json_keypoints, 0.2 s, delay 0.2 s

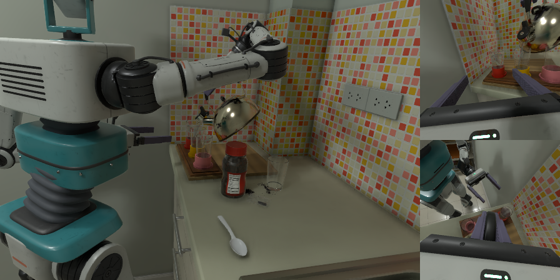R 492 -162 287, -17 57 -80, 96 29 0, 21. L 437 26 98, 92 -36 -13, -36 -93 -1, 128. Base. Camera -403 -654 437, 84 45 -32, 48 -87 5
{"right": {"points": [512.8, -230.5, 382.8, 472.3, -167.6, 286.7, 511.5, -155.8, 286.7]}, "left": {"points": [325.7, 69.4, 113.3, 409.6, -42.9, 97.7, 463.6, 94.9, 98.5]}, "base": [0.0, 0.0, 0.000]}

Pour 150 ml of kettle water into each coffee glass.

{"right": {"points": [509.6, -223.4, 389.4, 480.6, -161.7, 290.2, 499.7, -156.0, 290.2]}, "left": {"points": [325.1, 69.7, 113.8, 409.0, -42.6, 98.4, 463.0, 95.2, 99.2]}, "base": [-0.2, -0.1, 0.000]}
